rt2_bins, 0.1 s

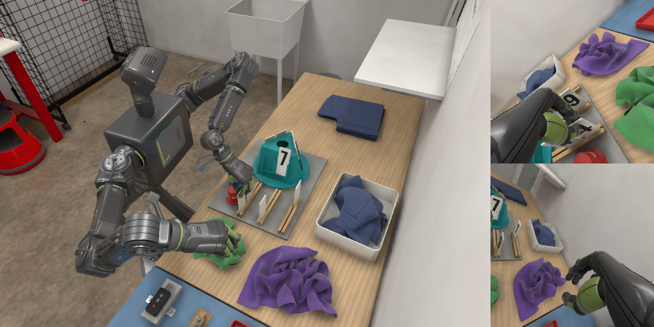R 506 -377 321, 20 17 -97, 74 62 26, 21, tips 15 29 124, 23 65 125, 6 65 125, -10 40 66, -22 40 59. L 405 -55 131, 2 0 -100, -100 10 -2, 0, tips 15 -37 125, 24 -51 126, 7 -52 125, -10 -41 66, -21 -39 59. Base. Camera 749 -729 1020, -31 64 -70, 92 40 -4

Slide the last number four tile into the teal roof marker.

0 128 128 128 128 128 128 200 128 128 128 128 128 128 128 128 128 128 128 128 128 128 128 128 129 137 126 128 132 255 130 119 120 127 133 125 127 132 124 128 128 128 129 128 128 128 128 128
